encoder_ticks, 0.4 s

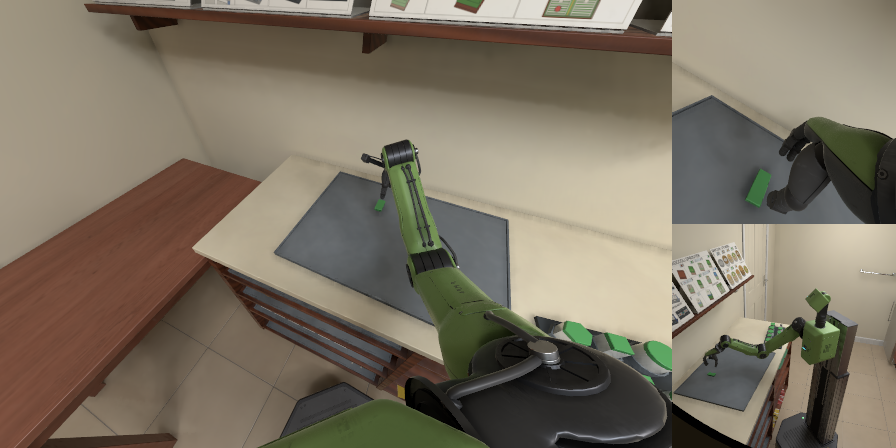R joints 41 22 82 -90 36, 647 -375 99, 6 6 -100, 72 -69 0, 52, tips 15 13 124, 23 80 125, 7 80 125, -10 40 66. Torso joints 689. Base. Head -18 48. Camera 125 -24 592, 64 -21 -74, -31 -95 0
2509,2300,2976,1021,2454,52,15,13,124,23,80,125,7,80,125,-10,40,66,689,0,0,2048,1843,2595

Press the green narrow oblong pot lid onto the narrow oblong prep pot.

2508,2301,2978,1020,2454,52,15,13,124,23,80,125,7,80,125,-10,40,66,689,1,0,2058,1845,2596
